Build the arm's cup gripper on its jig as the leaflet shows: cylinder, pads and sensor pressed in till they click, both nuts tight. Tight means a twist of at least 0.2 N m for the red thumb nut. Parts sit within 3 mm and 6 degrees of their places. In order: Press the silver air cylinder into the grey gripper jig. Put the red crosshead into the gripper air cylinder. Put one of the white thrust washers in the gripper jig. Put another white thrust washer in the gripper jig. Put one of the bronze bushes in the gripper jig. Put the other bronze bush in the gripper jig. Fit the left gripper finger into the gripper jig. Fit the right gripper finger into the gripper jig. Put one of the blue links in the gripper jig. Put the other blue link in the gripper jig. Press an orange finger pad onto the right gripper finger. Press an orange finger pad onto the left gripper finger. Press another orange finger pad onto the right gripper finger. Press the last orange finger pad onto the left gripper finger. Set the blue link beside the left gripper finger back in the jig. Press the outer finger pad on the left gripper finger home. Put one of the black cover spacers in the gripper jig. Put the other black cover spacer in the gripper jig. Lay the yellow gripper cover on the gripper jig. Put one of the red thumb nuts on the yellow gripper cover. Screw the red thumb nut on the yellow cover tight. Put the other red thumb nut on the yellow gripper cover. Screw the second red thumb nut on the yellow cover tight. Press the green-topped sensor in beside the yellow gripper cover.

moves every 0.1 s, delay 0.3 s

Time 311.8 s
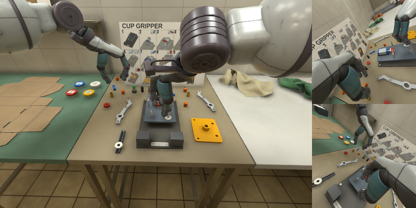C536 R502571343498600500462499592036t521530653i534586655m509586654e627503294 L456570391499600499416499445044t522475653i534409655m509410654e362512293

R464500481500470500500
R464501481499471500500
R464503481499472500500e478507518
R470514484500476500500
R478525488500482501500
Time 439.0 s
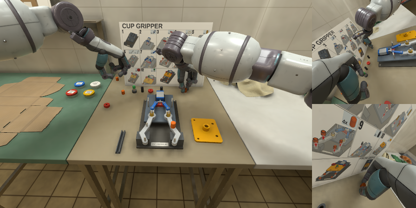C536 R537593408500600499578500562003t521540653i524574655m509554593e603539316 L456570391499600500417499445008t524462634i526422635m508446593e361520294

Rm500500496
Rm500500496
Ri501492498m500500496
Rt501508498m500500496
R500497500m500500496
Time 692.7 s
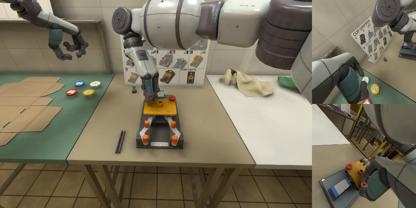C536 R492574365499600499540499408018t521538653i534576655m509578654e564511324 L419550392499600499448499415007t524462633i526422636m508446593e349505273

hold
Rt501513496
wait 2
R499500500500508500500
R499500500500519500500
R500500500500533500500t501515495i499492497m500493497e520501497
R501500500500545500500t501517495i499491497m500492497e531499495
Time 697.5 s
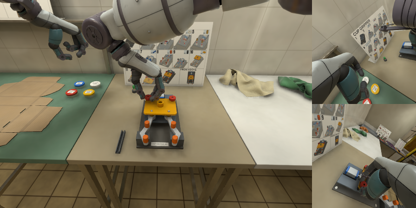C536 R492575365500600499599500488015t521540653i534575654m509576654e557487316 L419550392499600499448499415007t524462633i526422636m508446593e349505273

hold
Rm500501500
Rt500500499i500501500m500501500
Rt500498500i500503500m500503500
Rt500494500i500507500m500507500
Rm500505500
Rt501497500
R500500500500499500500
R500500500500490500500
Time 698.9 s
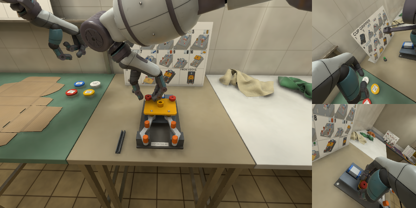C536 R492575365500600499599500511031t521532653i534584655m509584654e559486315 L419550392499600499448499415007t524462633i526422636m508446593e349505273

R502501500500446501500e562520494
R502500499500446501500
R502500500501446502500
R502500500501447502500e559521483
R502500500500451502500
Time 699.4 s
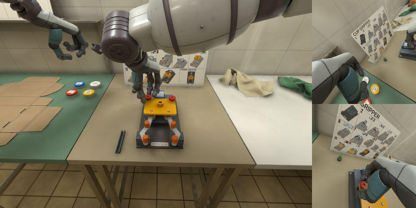C536 R492575364501600498546501589031t521532653i534584655m509584654e583488312 L419550392499600499448499415007t524462633i526422636m508446593e349505273

R501500500500455502500e540521486
R501501501500459502500
R501501501500463502500
R502500501499467502500e519520495
R501500502499468502500
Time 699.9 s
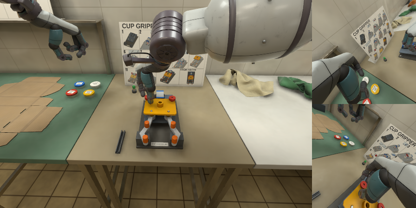C536 R492575364502600500458501591031t521532653i534584655m509584654e610499305 L419550392499600499448499415007t524462633i526422636m508446593e349505273

R500500502499468502500e507532505
R500501501499467501500e504542509
R501501501499467501500
R501502501499465501500
R500501501499463500500
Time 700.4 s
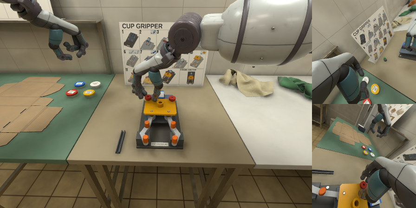C536 R492575365501600500413501548031t521532653i534584655m509584654e618511304 L419550392499600500448499415007t524462633i526422636m508446593e349505273

R499501501499460500500e474524519
R499501501499455499500
R499501501499451499500e456515524
R498501501498448499500
R498500501499447499500e442499524
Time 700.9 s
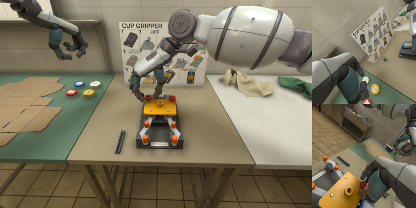C536 R493575365499600501402500481031t521532653i534584655m509584654e612528311 L419550392499600499448499415007t524462633i526422636m508446593e349505273

R498500500499446498500e443491519
R498499499500446498500e444489516
R498500499500448498500e449479511
R498500500500451497500e454466506
R499499500500458497500e462457501
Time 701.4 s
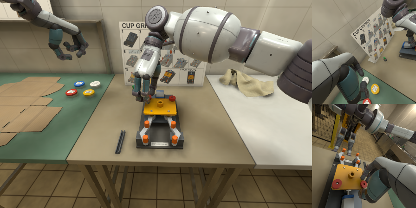C536 R492575365498600500461499408031t521532653i534584655m509584654e587532322 L419550392499600499448499415007t524462633i526422636m508446593e349504273

R499499499500466498500e471455497 Le500500500
R501498500500479498500t500504500i500496500m500497500e481467496
R501499500500491498500t500505500i500495500m500496500
Rt500505500i500495500m500496500
Rt500504500i500495500m500496500
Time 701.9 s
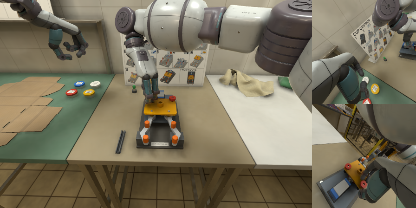C536 R492575365499600499536499407031t521532653i534584655m509584654e567515325 L419550392499600499448499415007t524462633i526422636m508446593e349505273

Rt500503500i500495500m500496500
Rt500503500i500494500m500496500
Rt500503499i499498499m500499499
Rt501511497i499495498m500496498
Rt502519494i498492497m499493497
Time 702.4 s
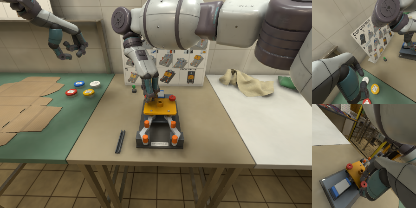C536 R492574365500600499540499408019t521538653i534577655m509578654e564511324 L419550392499600499448499415007t524462633i526422636m508446593e349505273

Rt502520494i498490497m499492497
Ri498489497m499491497
hold
hold
Rt502519494
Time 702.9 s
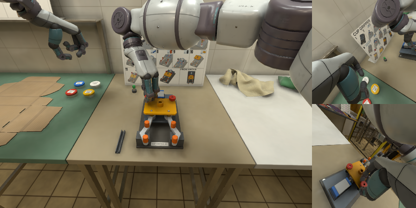C536 R492574365500600499540499408016t521540653i534576655m508577654e564512324 L419550392499600499448499415007t524462633i526422636m508446593e349505273

hold
R500500499500507500500
R500500500500518500500e510500498
R500500500500531501500
R500500500500544501500e532501495
R501500500500552501500e542497491 Le500497500
R501500500500554501500e550495487
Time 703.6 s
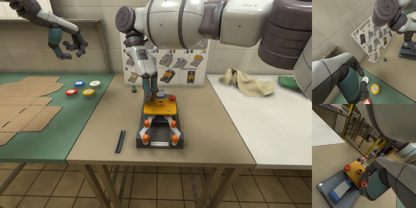C536 R492574365501600499523499403015t521540653i534575655m508577654e566511324 L419549392499600499448499415007t524462633i526422636m508446593e349504273

R501500500500554501500e553494484
R501500500500554502500e555489479
R501500500501554502500e554483474
R501500500501554502500e547475471
R500500500501551502500
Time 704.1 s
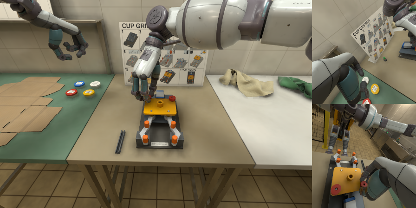C536 R492575365502600499433500426015t522540653i534576655m508577654e587510319 L419550392499600499448499415007t524462633i526422636m508446593e349505273

R500500500501548502500e522457470
R500500500501542502500
R500500500501531501500e496453477
R500500501501521500500
R500500501501518500500
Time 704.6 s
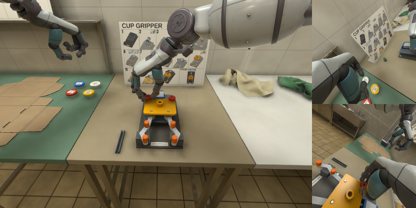C536 R492575365501600498401501511015t522540653i534575655m508576654e606493305 L419550392499600499448499415007t524462633i526422636m508446593e348505273

R500500501501517500500
R500500501501517500500
R500500500501517500500e484476489
R500500500500517499500e497492495
R501500501500518499500e501499499
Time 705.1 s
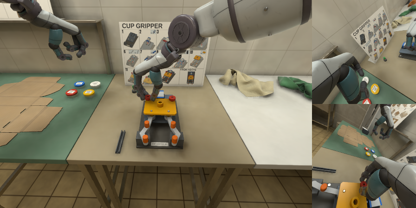C536 R492575365500600498413500549015t522540653i534575655m508576654e600472295 L419550392499600499448499415007t524462633i526422636m508446593e349505273

R500500501500519499500e499499500
R500500500500519500500e497498500
R500500500500519500500t501519494i498489496e496497500
R500500500501521500500e495500502
R500500500501526499500e496506507
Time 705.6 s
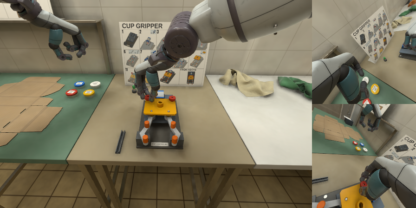C536 R493575365500600498434501575015t521540653i534575655m508576654e597467293 L419550392499600499448499415007t524462633i526422636m508446593e349505273

R500500501500532499500e497514513
R500500501500536500500e494521519
R500500501500541500500e485522523
R499500501500546499500e474521526
R499500501500550499500e466525529
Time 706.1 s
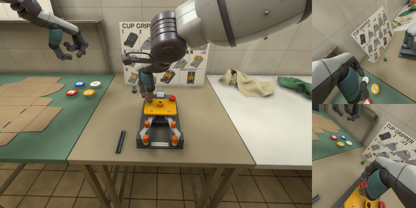C536 R493575365500600499477501597015t521540653i534575655m508576654e595469296 L419550392499600499448499415007t524462633i526422636m508446593e349505273

R499500501499551499500
R500500500499552499500
R500500500499553498500e446502514
R500500501499554498500
R500500501499553498500e457510511
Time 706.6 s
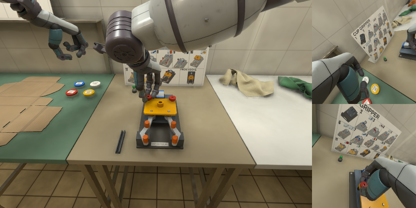C536 R492575365498600499561502579015t521539653i534574654m508576654e582481308 L419550392499600499448499415007t524462633i526422636m508446593e349505273

R500500500499545499500
R500500500499534499500
R500500500499519500500
R500500499499507500500
Re496497499
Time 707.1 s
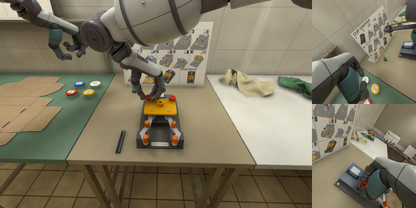C536 R492575365500600500600500500015t520540653i534574654m508576654e561485315 L419550392499600499448499415007t524462633i526422636m508446593e349505273

hold
hold
Rt503517495i498492497m500494498
Rt501507498i499496499m500497499
Rt500499500i500501500m500501500
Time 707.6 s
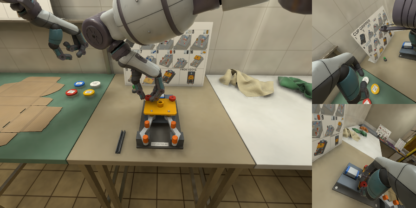C536 R492575365500600499599500488015t520540653i534575654m508576654e557486316 L419550392499600499448499415007t524462633i526422636m508446593e349505273

hold
Rm500501500
Rt499500500i500501500m500501500
Rt500498500i500502500m500502500
R500500500t500494500i500507500m500506500
Rt501494500i499508500
Rt501497500i499505500m501503500
R500500500500499500500
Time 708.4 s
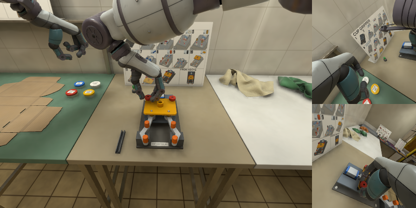C536 R492575365500600499599500488020t520537653i534577655m508579654e557486316 L419550392499600499448499415007t524462633i526422636m508446593e349505273

R500500500500491500500i500499500
R500500500500480500500
R500500499500466500500
R501500499500453500500
R502500499501447500500e548504495
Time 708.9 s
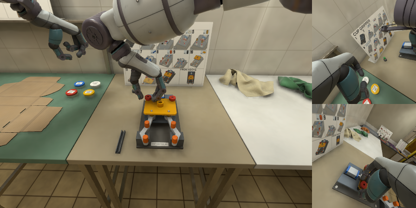C536 R492575365500600499600500494031t521532653i533584655m509584654e558486315 L419550392499600499448499415007t524462633i526422636m508446593e349505273

R502499499501446501500
R501500499500446501500e562520494
R501500499500446501500
R502501500500447502500
R502500500501447502500e561519482
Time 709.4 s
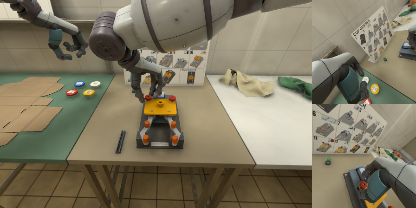C536 R492575365501600499572500570031t521532653i533583655m509584654e576486313 L419550392499600499448499415007t524462633i526422636m508446593e349505273

R502500500501450502500
R502500500500455502500e543521485
R501501501499459502500
R501500502499463502500e525520492
R501500502499466502500
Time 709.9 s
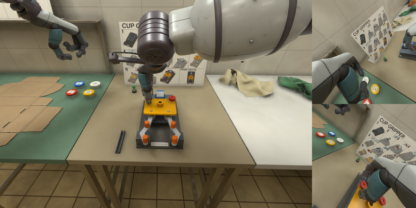C536 R492575364502600499482501598031t521532653i533583655m509584654e606497306 L419550392499600500448499415007t524462633i526422636m508446593e349505273

R501500501500467502500
R501501501499468502500
R500501502499468502500e505541508
R500501502499467501500
R501502501499465500500
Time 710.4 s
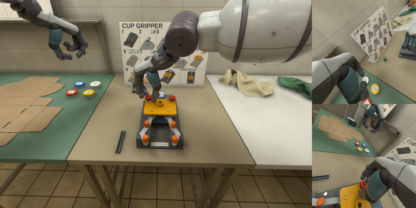C536 R493575365501600500423501564031t521532653i533583655m509584654e617507303 L419550392499600499448499415007t524462633i526422636m508446593e349505273

R500500501499463500500
R499501501499461500500e476525518
R499501501498456500500
R499500501498451499500e456516524
R498501501499448499500
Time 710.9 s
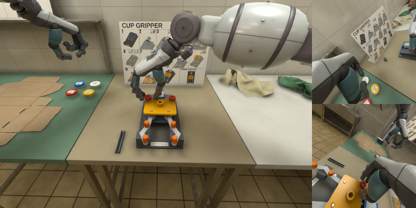C536 R493575365500600501400500505031t521532653i533583655m509584654e615525309 L419550392499600499448499415007t524462633i526422636m508446593e349505273

R498501501499447499500e444499523
R498501500499446498500e442491520
R498499500500446498500e442488517
R498499499500448498500e449479511
R498500499500451498500e455471507
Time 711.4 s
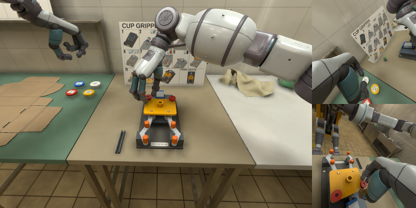C536 R493575365498600500434499425031t521532653i533583655m509584654e593533320 L419550392499600499448499415007t524462633i526422636m508446593e349505273

R498499499500457498500e463459501
R499499500500465498500e469454497 Le500500500
R500499500500477498500t500503500i500496500m500497500e480464495
R501500499500490498500t500505500i500495500m500495500
Ri500494500
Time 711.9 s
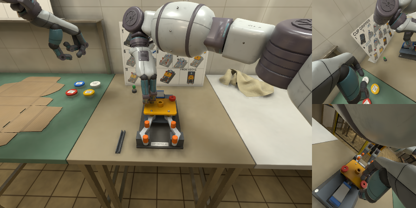C536 R492575365498600499520499402031t521532653i533583655m509584654e570521325 L419550392499600499448499415007t524462633i526422636m508446593e349505273

Rt500504500i500494500m500495500
Rt500504500i500494500m500495500
Rt501500500i500499500m499500500
Rt501507498i499496498m500498498
Rt502515495i499493497m500494497
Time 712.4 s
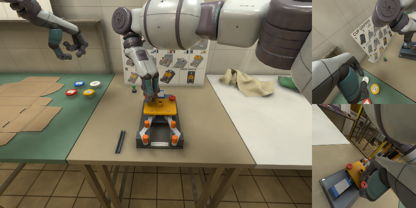C536 R492574365500600498540499408020t521537653i534577655m509578654e564511324 L419550392499600499448499415007t524462633i526422636m508446593e349505273

Rt502518495i499491497m500493497
Rt501513496i499493498m499494498
hold
R500500500t501513496
Ri498492498
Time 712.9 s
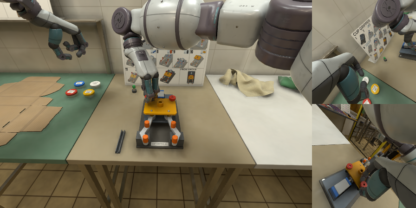C536 R492575365500600499540499408016t521539653i534575654m509577654e564511324 L419550392499600499448499415007t524462633i526422636m508446593e349505273

Rt502514496
hold
R500500500500506500500t502515496i499492497m500494498
R500500500501516500500i499491497
R500500500501530500500e517500498
R501500501500543501500t502516495m500493497e529499495 Le500499500
R501500501500551501500t502518494i498490496m500493497e541499492
R501500500500554501500e550498488
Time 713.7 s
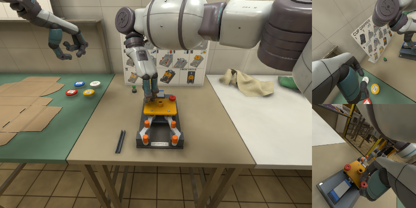C536 R492575365500600499524499403016t521540653i534575655m508576654e566512324 L419550392499600499448499415007t524462633i526422636m508446593e349505273

R501500500500554502500e555494483
R501500500500554502500e554490480
R501499500500554502500e552484476
R501499500500554502500e549476471
R501499500501553502500e539467469
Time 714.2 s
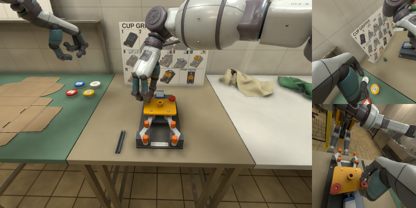C536 R492575365502600500435501424015t521540652i534575654m509576653e586510319 L419550392499600499448499415007t524462633i526422636m508446593e349504273

R501499500501549502500e525457469
R500499500501543502500
R500499500501532502500e497453477
R500499500502522501500
R500499500501518500500
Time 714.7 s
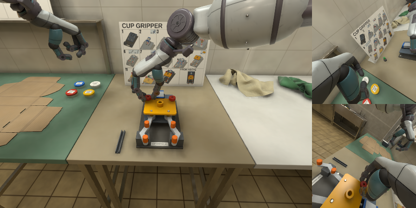C536 R493575365501600498400501510015t521540652i535575654m509576653e606494305 L419550392499600499448499415007t524462633i526422636m508446593e349505273

R500499500501517500500
R500499500501517500500
R500499500501517500500e483475489
R500499500500517499500e496492495
R501500500500518500500e501499498
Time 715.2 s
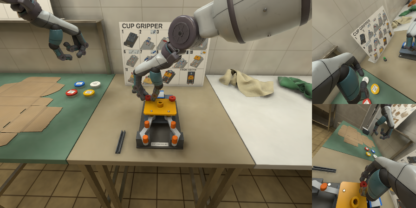C536 R493576365500600499413500549015t521540652i534575654m509576653e600473295 L419550392499600499448499415007t524462633i526422636m508446593e349505273

R500500500500518500500e500499499
R500499500500518500500e498499500
R500499500500519499500e496498500
R500499500501520499500e495498501
R500500500501525500500e496505506
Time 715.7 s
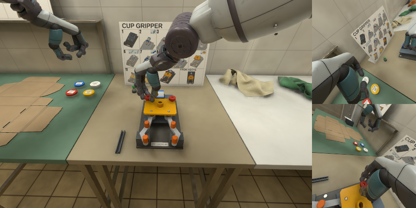C536 R493575365500600499433501574015t521540652i534575654m509576653e597466292 L419550392499600499448499415007t524462633i526422636m508446593e349505273

R500499500500531500500e498513512
R500499500500535500500e496521518
R499500501500540500500e486521522
R499499501500546499500e475520525
R499499501500549499500e468525529
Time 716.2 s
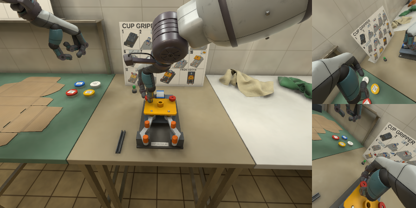C536 R493575365500600499474501597015t521540652i535575654m509576653e595469295 L419550392499600499448499415007t524462633i526422636m508446593e349505273

R499500501500551499500
R499500501499552499500
R499499500499553498500
R499499501499554498500e450506513
R499500501499554499500
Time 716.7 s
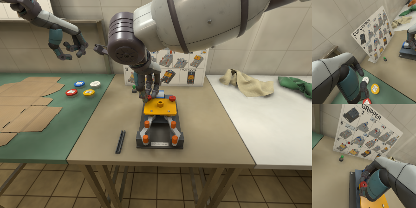C536 R492575364498600500558501581015t521539652i534574654m509575653e583480308 L419550392499600499448499415007t524462633i526422636m508446593e349505273

R499499501499547499500e465510509
R500499501498536499500
R500499500499522500500t505519494i497490497
R500499500499509500500
hold
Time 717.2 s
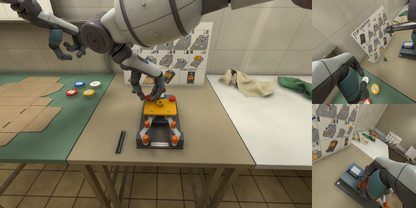C536 R492575365500600500600500502015t520539652i534574654m509576653e561485315 L419551392499600499448499415007t524462633i526422636m508446593e349505273

hold
Rt503518495i498490497
Rt501509498i499495499m500497499
Rt500499500i500499500m500499500
Ri500500499m500501500
Ri500501500
Rt500500499i500501500m500501500
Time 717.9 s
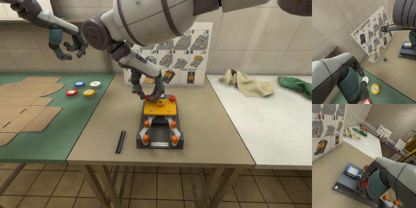C536 R492575365500600499599500489017t521539653i533576655m509576654e558487316 L419550392499600499448499415007t524462633i526422636m508446593e349505273

Rt500499500i500502500m500502500
Rt500495500i500505500m500505500
Ri500507500m500506500
Ri500505500
Rt501499501i500502500
R500500500500493500500
R500501500500482500500
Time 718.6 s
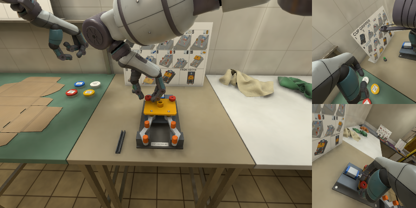C536 R492575365500600499599500489028t521533653i534582655m509582654e558487316 L419550392499600499448499415007t524462633i526422636m508446593e349505273

R501500499500469500500e516489493
R501500499501456500500
R501499498501449501500e545502495
R502499498500446501500
R502500500500446501500e561520495
